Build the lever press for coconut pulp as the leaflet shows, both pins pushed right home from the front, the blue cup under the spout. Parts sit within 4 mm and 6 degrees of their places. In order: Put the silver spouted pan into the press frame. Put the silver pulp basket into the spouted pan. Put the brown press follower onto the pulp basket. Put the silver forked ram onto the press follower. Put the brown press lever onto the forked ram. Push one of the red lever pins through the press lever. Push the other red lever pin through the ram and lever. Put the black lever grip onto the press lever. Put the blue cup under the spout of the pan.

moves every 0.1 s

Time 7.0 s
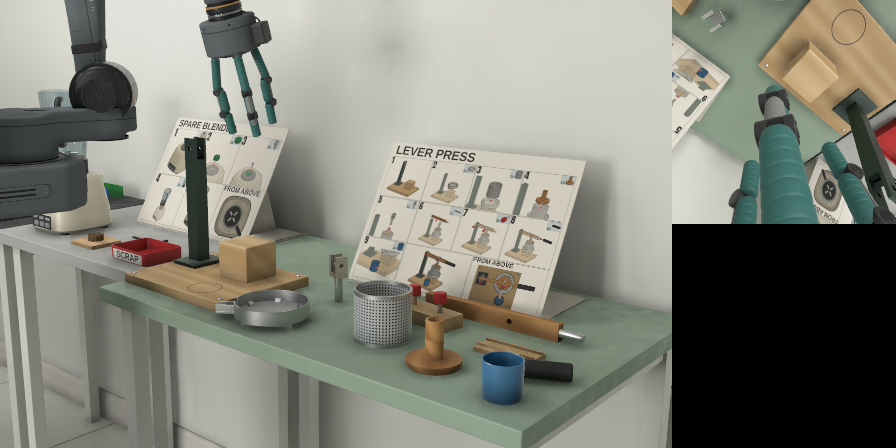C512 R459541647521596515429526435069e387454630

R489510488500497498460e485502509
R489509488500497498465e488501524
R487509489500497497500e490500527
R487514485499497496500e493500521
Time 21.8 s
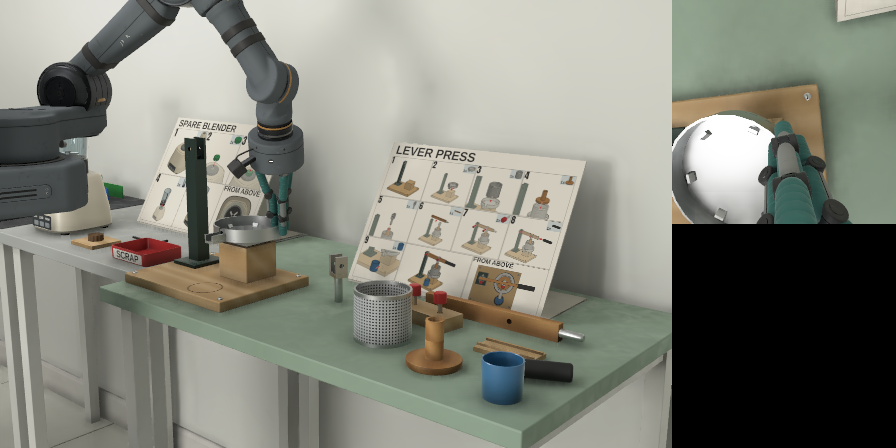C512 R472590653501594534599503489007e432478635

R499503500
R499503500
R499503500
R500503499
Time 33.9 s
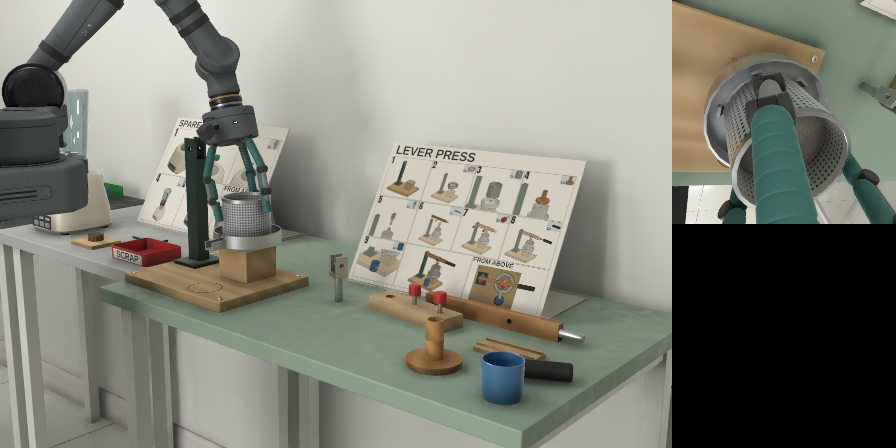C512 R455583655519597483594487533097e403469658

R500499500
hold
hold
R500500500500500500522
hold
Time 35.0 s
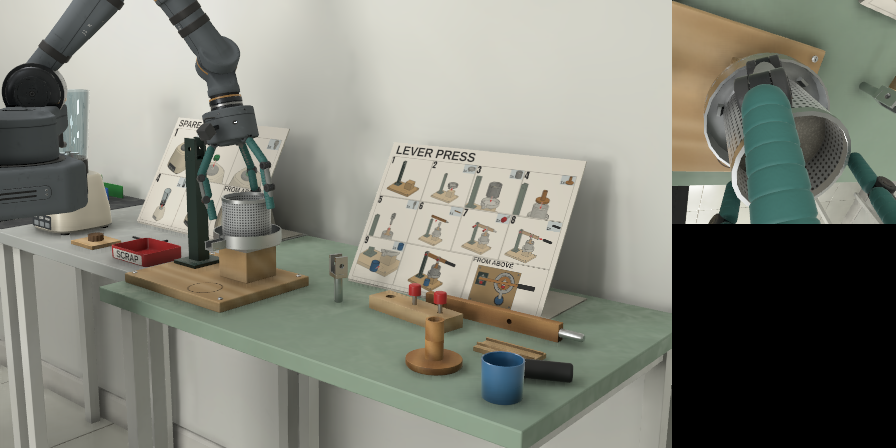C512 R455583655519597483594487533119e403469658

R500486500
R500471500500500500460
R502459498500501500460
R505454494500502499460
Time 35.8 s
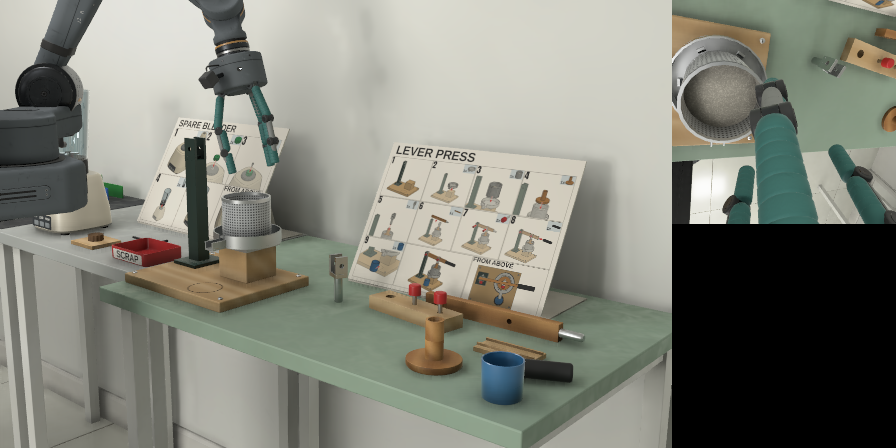C512 R463558645523596484596480519083e395459651

R526496467504516493500
R525499468504516493500
R525503467504516493500
R525505467505516493500
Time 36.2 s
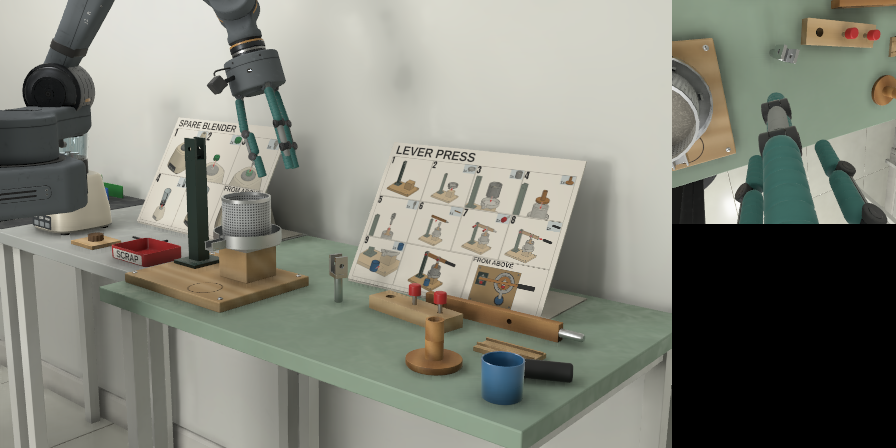C512 R475557631528595484595471493060e403461646

R525506467505517493500
R524507467505516493500
R524509468506516494500e519510484
R524510468506516494500e521513483
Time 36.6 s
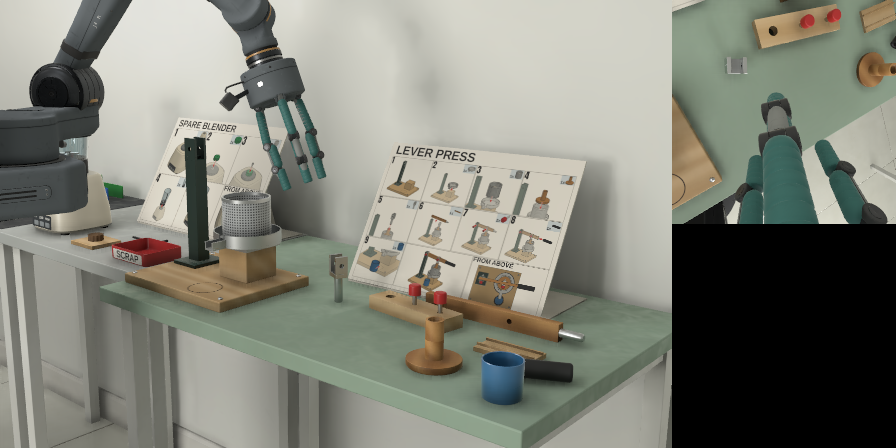C512 R486561617532593485587464467060e412464639

R524510468506516494500e521512482
R524510468506516495500e523513481
R525511468506517495500
R525512468506517495500
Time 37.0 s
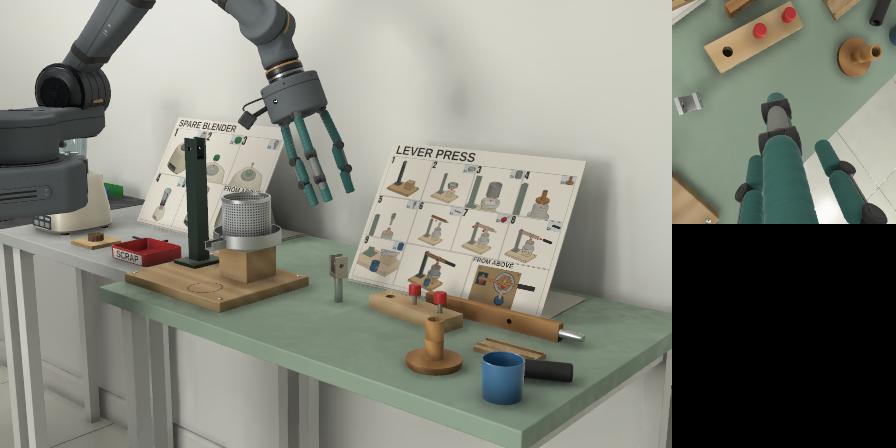C512 R497565603535593485573463443060e422470631

R524512468506516496500
R524512468506516496500
R524512468506516496500
R524512469506517497500
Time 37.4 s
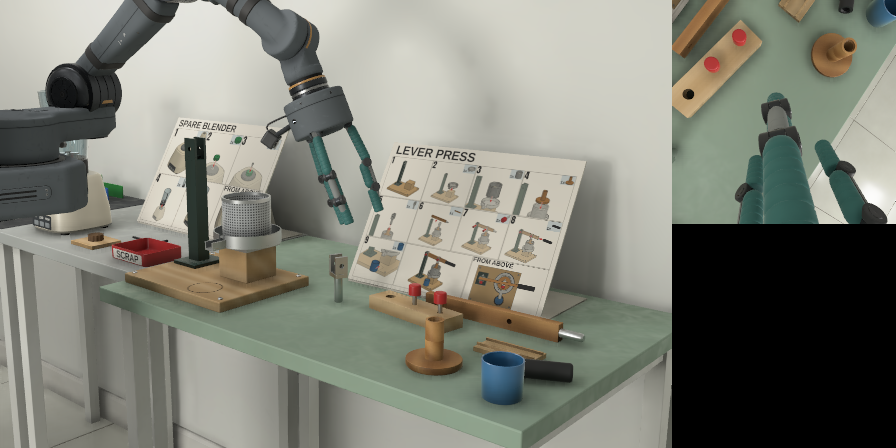C512 R508571589535592485555466423060e434477621

R524513468506517497500
R525513468506516497500
R524513468506516498500
R524514469506517498500
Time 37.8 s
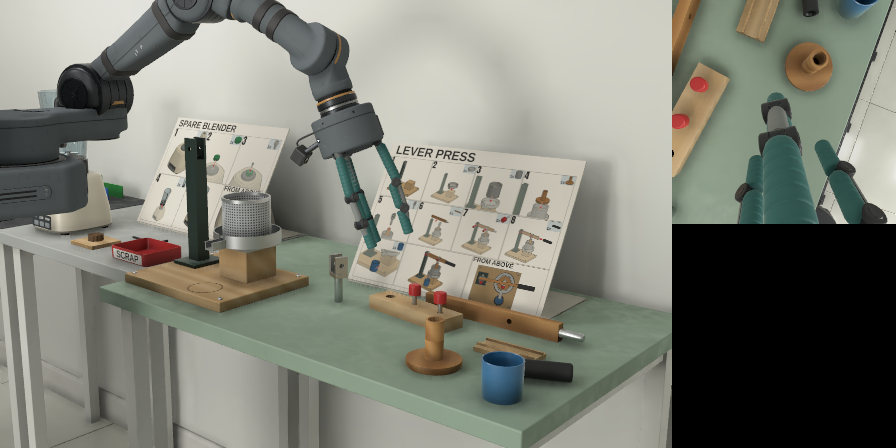C512 R519576575533593485532473409060e445486611

R525516468506517498500
R526517467506516498500
R526519465504513498500
R525521466503510498500
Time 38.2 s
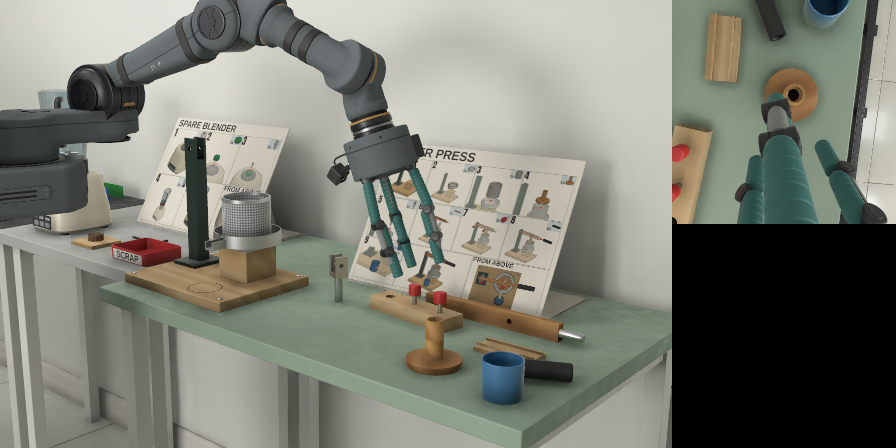C512 R530584561530594485509481402060e458498598

R520521475502506498500
R513519484
R506511494
hold
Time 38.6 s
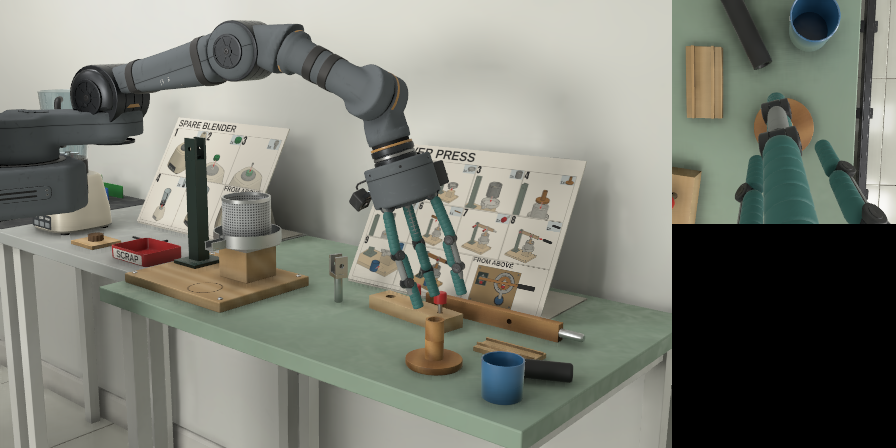C512 R536591553530594485503483401060e463507590

hold
hold
R501510500
R501519500
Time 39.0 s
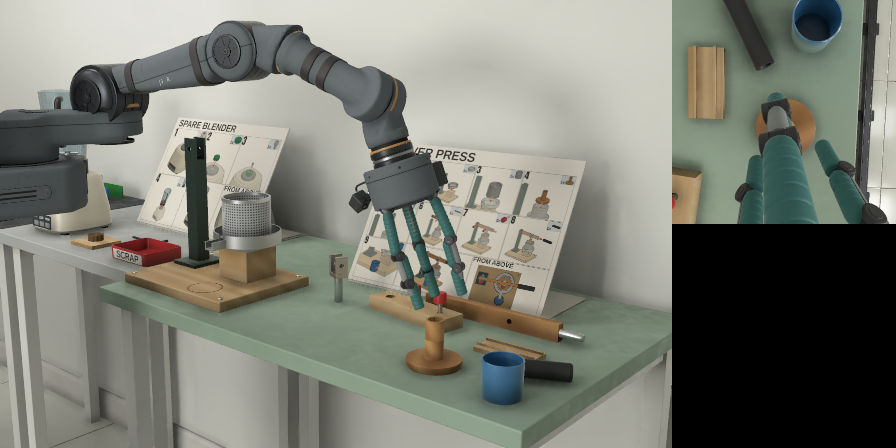C512 R536593553531594485503483402060e463508590

R501521500500500501500e504518499
R501517500
R500516500
R500516500
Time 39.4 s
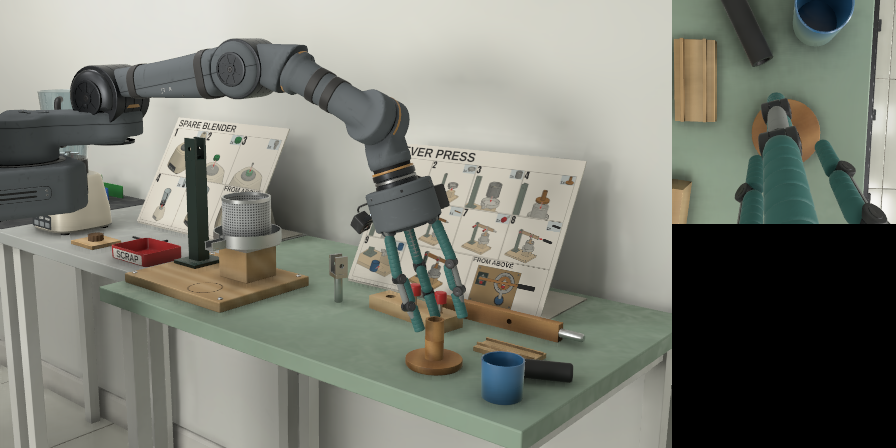C512 R537601553530594485504483402060e465514590

R500517500
R500515500
R500509500
hold
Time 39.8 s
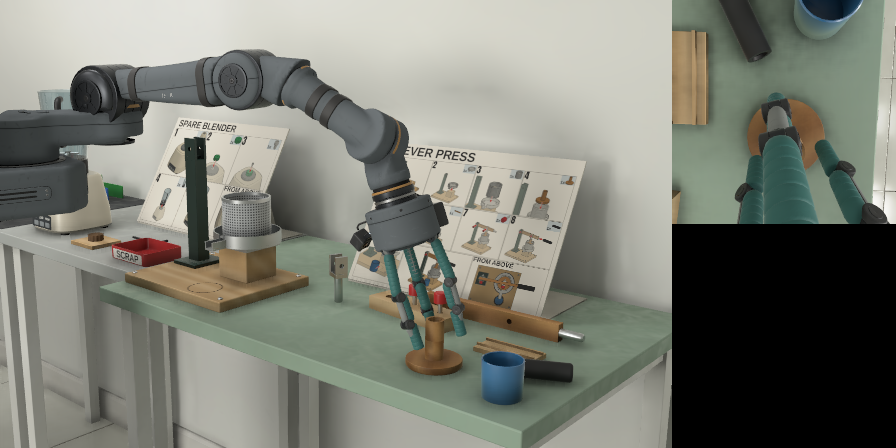C512 R537607553530594485504483402060e465518589

hold
R500500501500500500464
hold
R500500500
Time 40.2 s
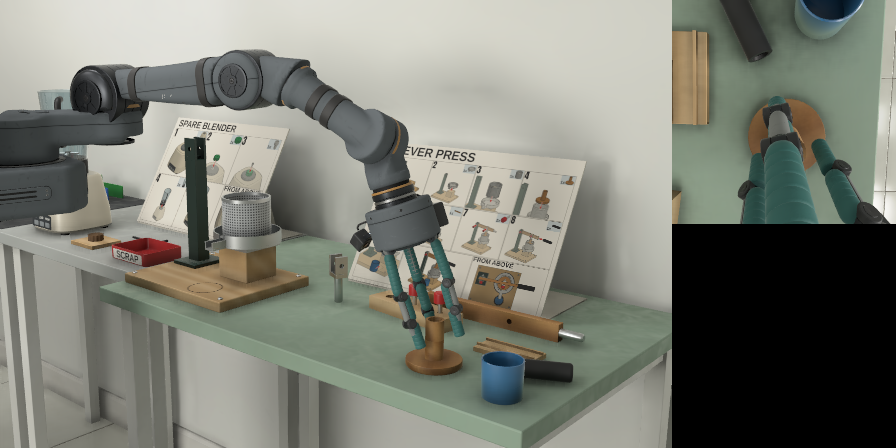C512 R537607553530594485504483402049e465518590

hold
hold
hold
hold
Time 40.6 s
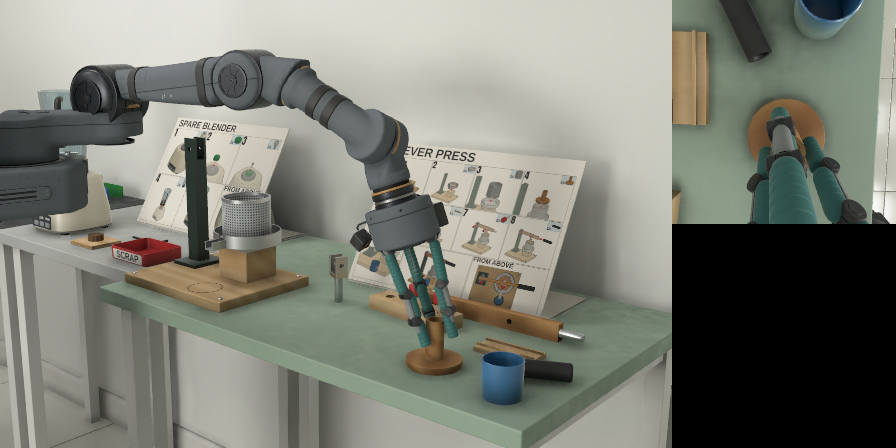C512 R537607553530594485504483402033e465518590

hold
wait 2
R497488503
R494477508500499500500
R486471519500497500500
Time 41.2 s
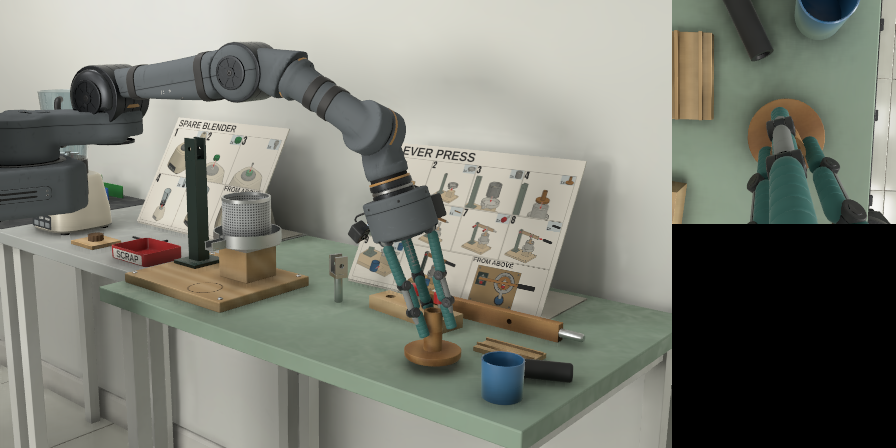C512 R536602555531594485504483402032e464513591

R478472529500495501500
R474473535500493501500
R472475537500490501500
R471477537500488501500
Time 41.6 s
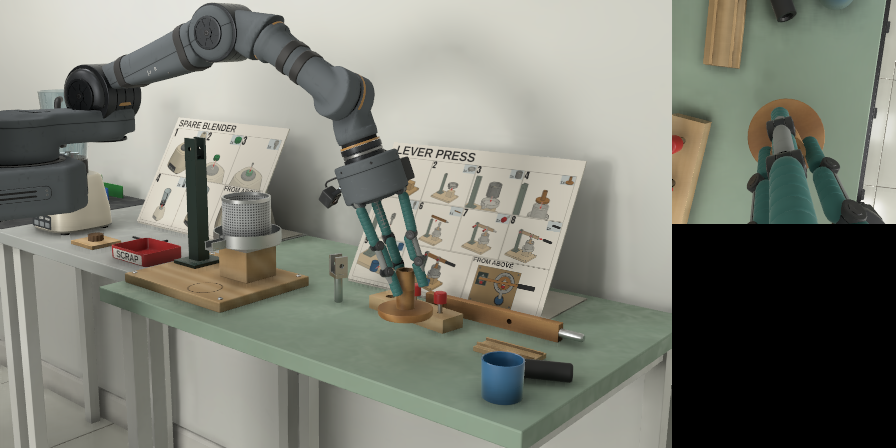C512 R525591569533594488515482403032e453498603

R471478538500487502500
R471479538500487502500
R471480539501487501500
R471480539501487501500
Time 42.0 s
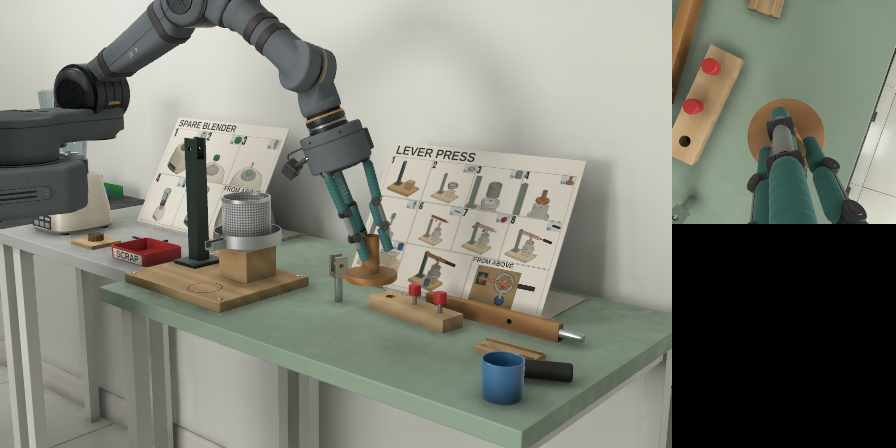C512 R512581585535594494533482407032e440485613

R471480539500487502500
R471481539500487502500
R471481540501487501500
R470481539501487501500e468482521
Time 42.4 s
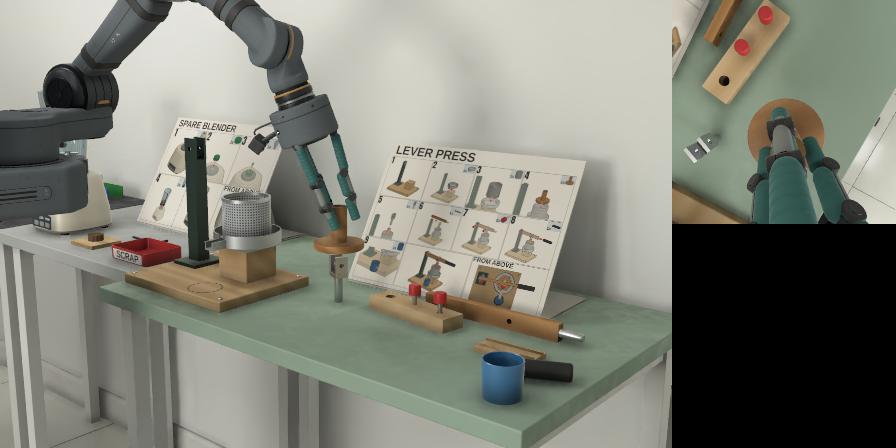C512 R499573602535594501551482416032e427474622

R470481539500487501500
R470481540500487501500
R471481540501487501500
R471482540501487502500
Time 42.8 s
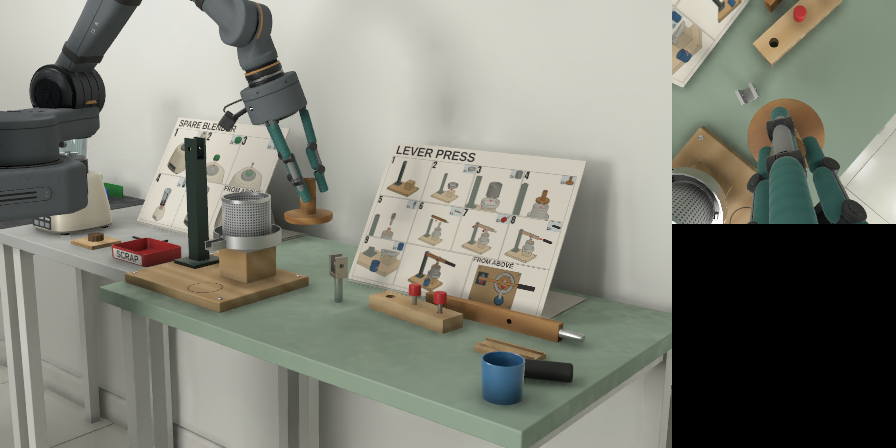C512 R485564619534594508566482427032e413467631

R470483540500487501500
R470484540500486501500
R469485541500486501500
R469488541500487501500
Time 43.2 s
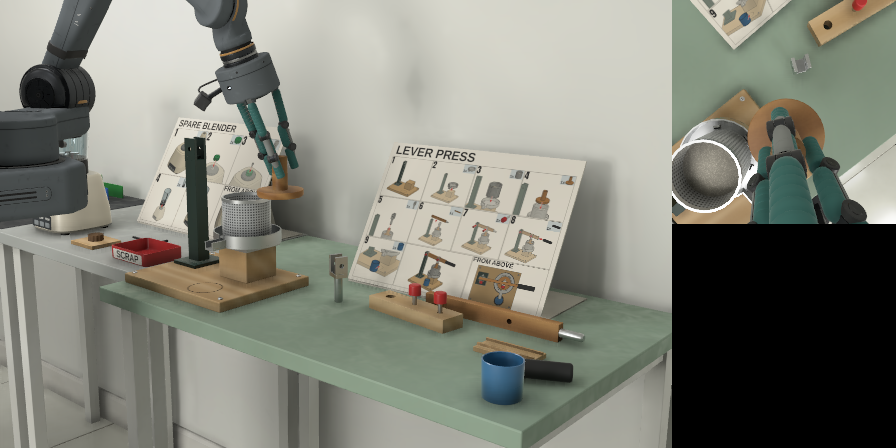C512 R472557636532594514579482441032e399461639

R469491541500489501500
R470496540501491501500
R472503537501493501500
R480511526
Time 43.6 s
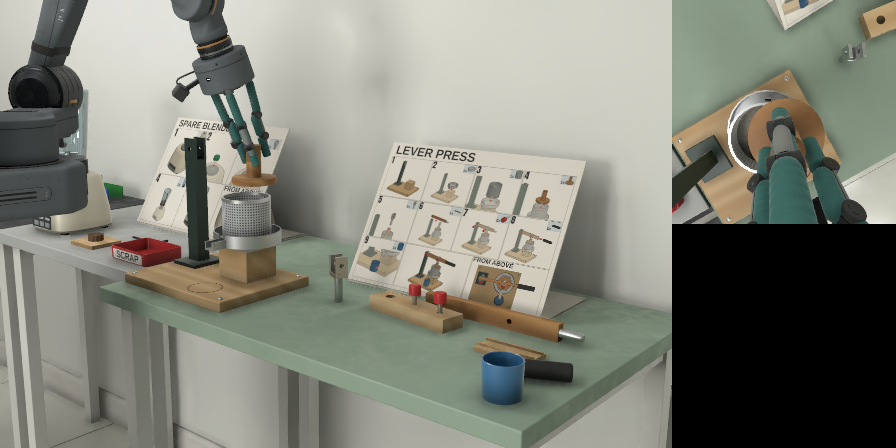C512 R458556652529594518586482453032e386458645

R489516515
R496512506500499500500
hold
hold
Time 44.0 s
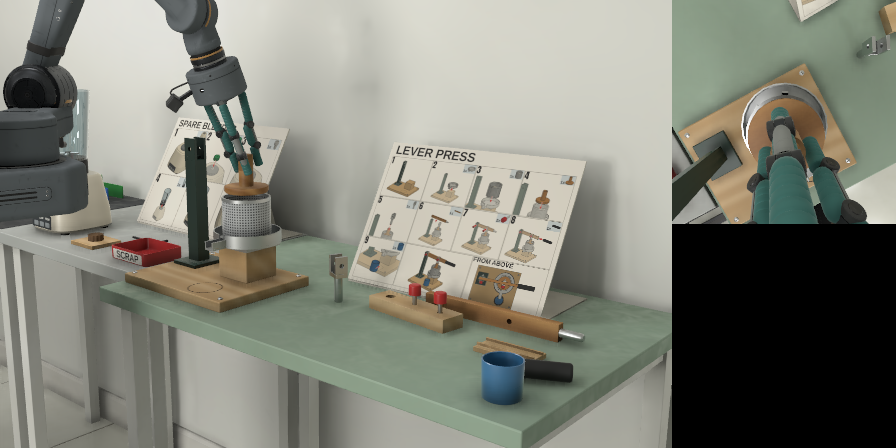C512 R455560656529594519587482454032e386458646

hold
hold
R500502500500500501500
R500504500
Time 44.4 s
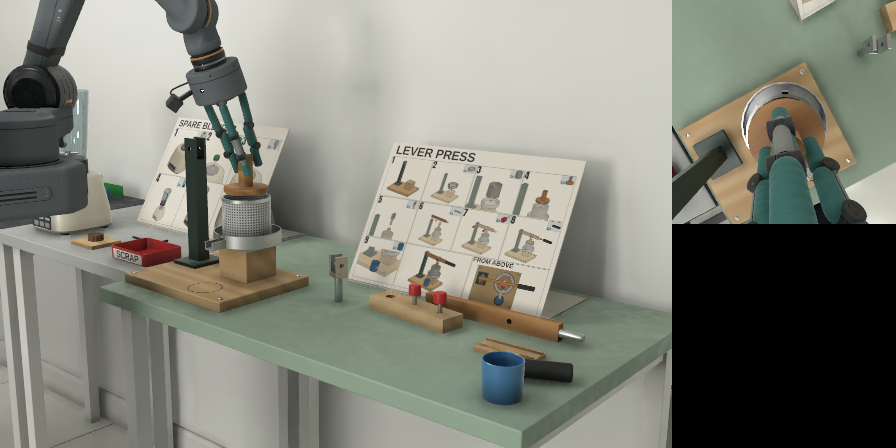C512 R455561656528594519587483454032e386458646

R500505500500500501500
R500504500
R500504500
R500504500
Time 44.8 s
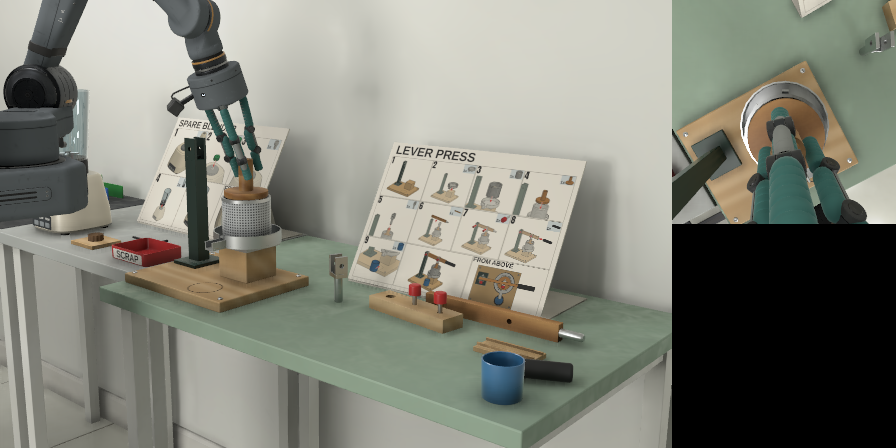C512 R455563656527594519587484454032e388459646

R500504500
R500504500
R500504500
R500505500
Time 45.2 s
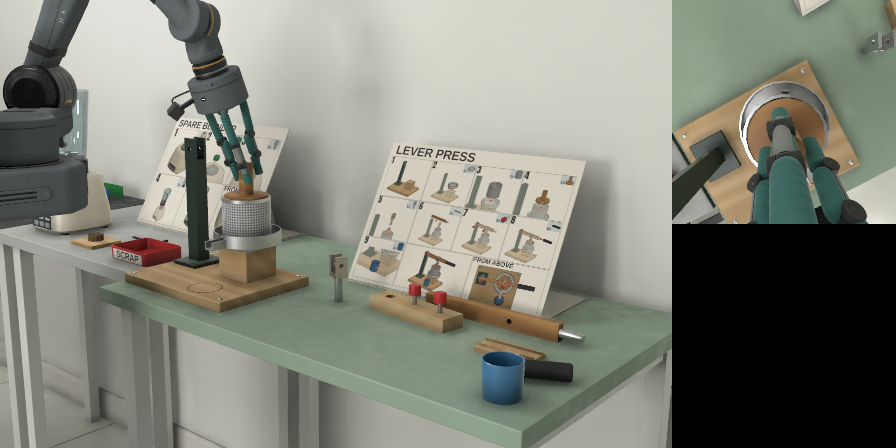C512 R456565656527594519587484454032e389459646

R499505500
R500505500
R500505500
R500505500
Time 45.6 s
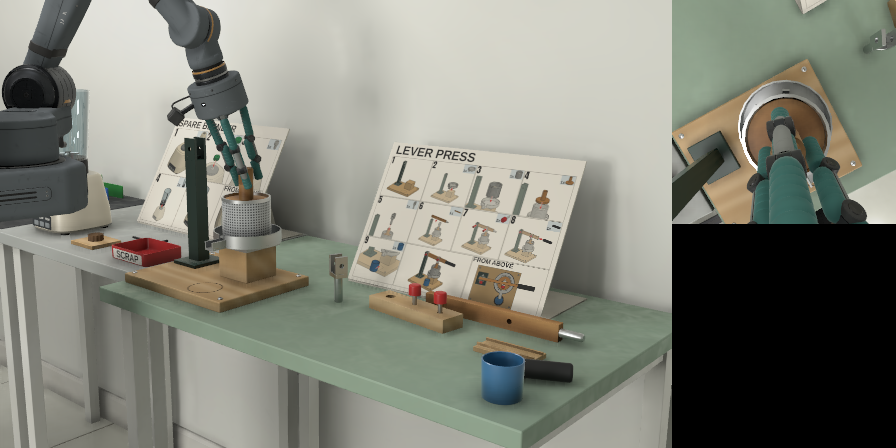C512 R455567656527594519587484454032e390460646

R500505500
R500505499
R500506499
R499506500
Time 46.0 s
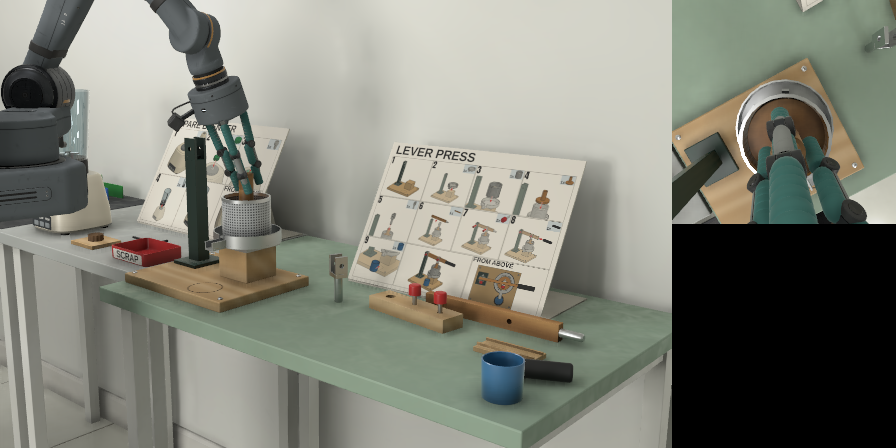C512 R455570656527594519587484454032e392461645

R499505500
R500505500
R500505501
R500505500
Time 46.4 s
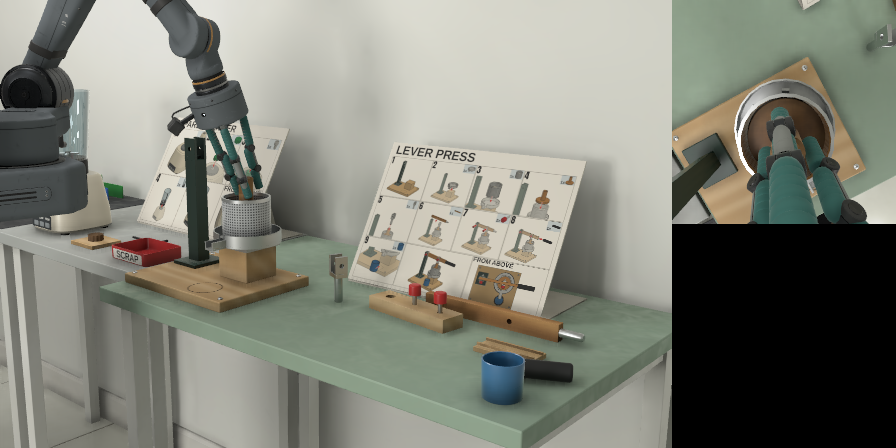C512 R455571656528594519587484454032e393462645

hold
R500500500
hold
hold
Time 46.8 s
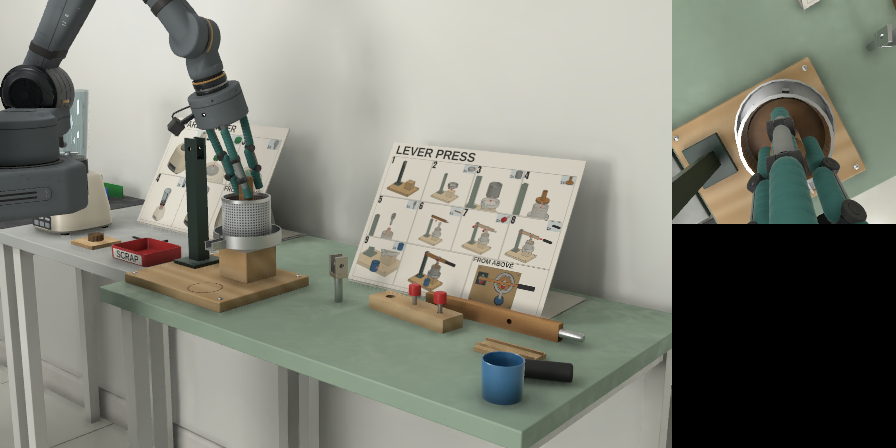C512 R455571656527594519587484454032e393462645

hold
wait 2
R500500500500500500514
R500500501
hold
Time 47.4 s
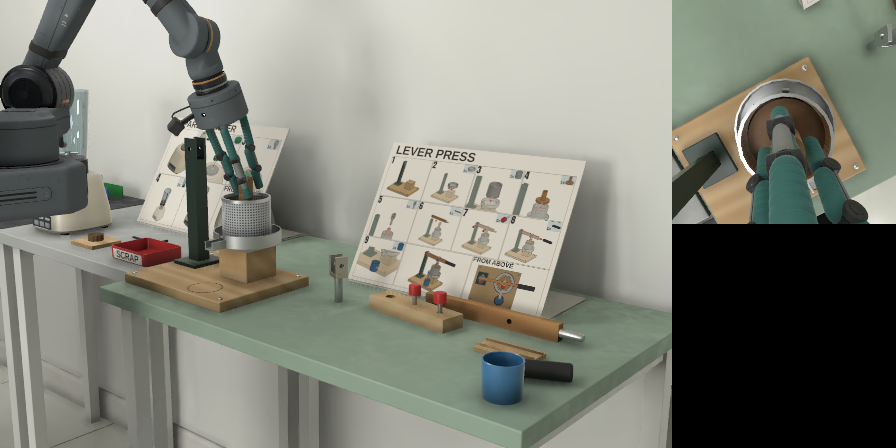C512 R455571656527594519587484454037e393462645

hold
hold
hold
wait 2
R501487500
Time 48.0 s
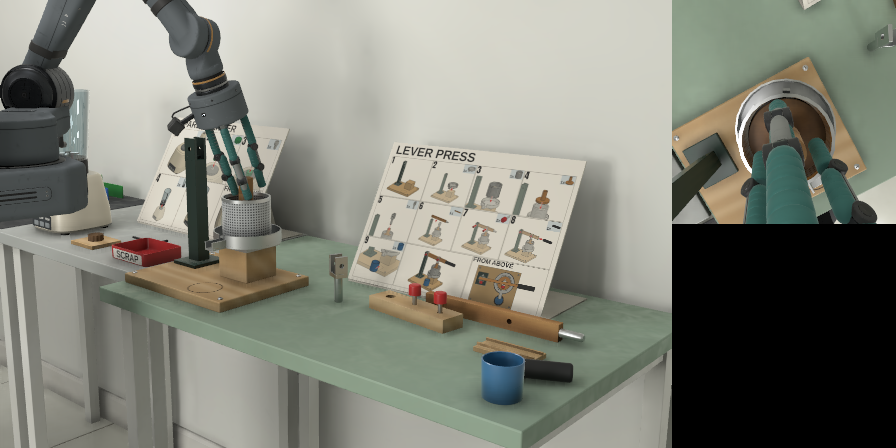C512 R455571656527594519587484454046e393462645

R502472499500500500507
R505461497
R512459494500501500500
R526477486500502500500
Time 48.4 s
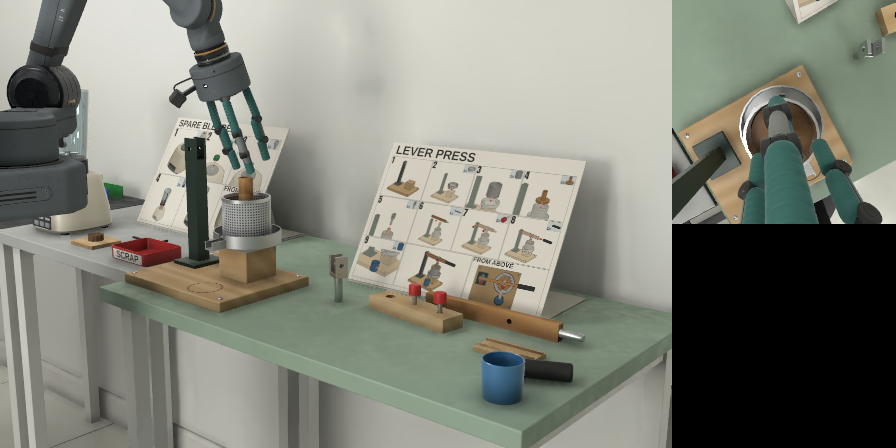C512 R458556655528594518587483454053e387458646

R539499479500503500500
R545515476500504500500
R543523477500504500500
R539527478500504500500
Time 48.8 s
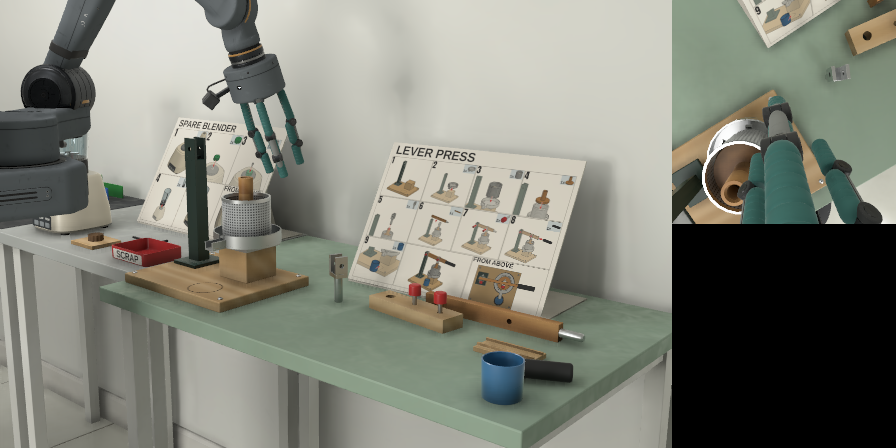C512 R476560646528595516585484449053e404462642

R538529479500504500500
R539530479500504500500
R538532479499504500500
R535534481499504500500
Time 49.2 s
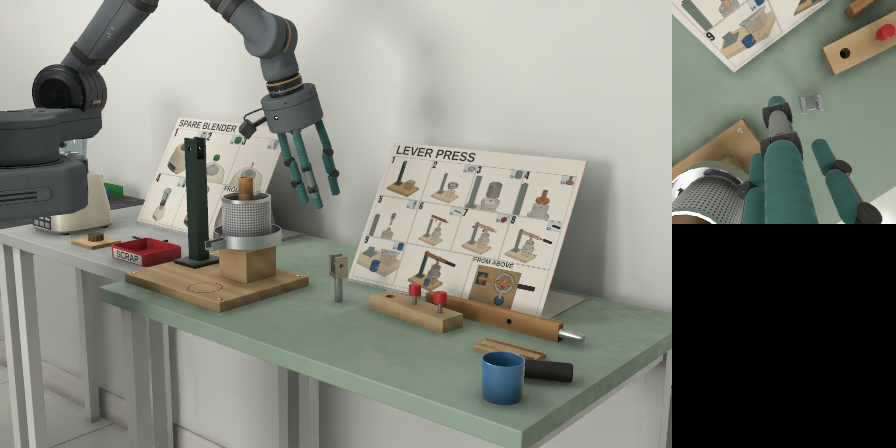C512 R492574637527595514582485445053e424472636

R530534484499503500500
R521529488
R512523493500501499500
R505513497
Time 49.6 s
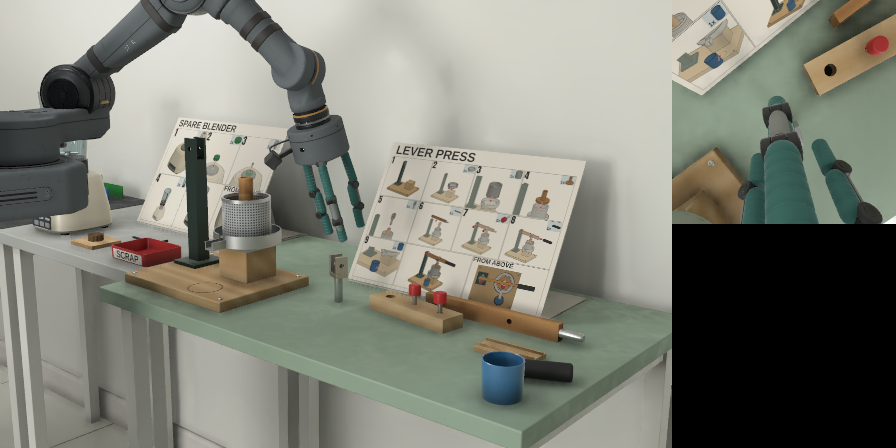C512 R502586632526596513581486443053e436482632

hold
hold
R500509500e499509501
R500518500e503514500
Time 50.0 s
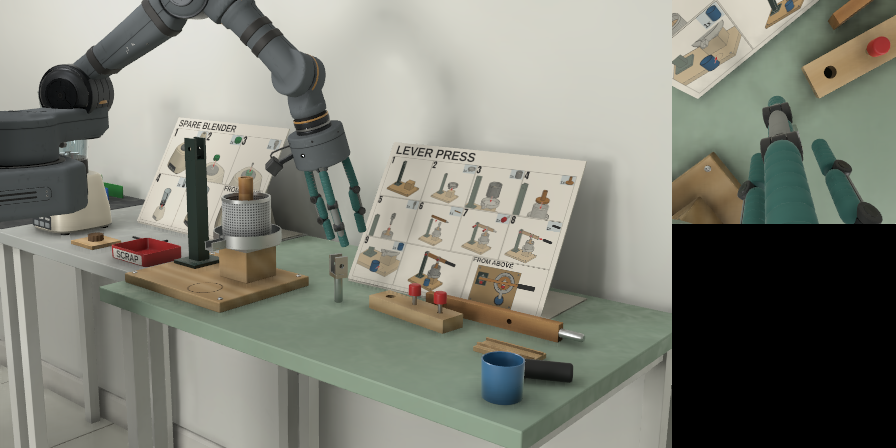C512 R502589632527596513580485442053e437484632

R500519500
R500516499
R500515500
R500514500
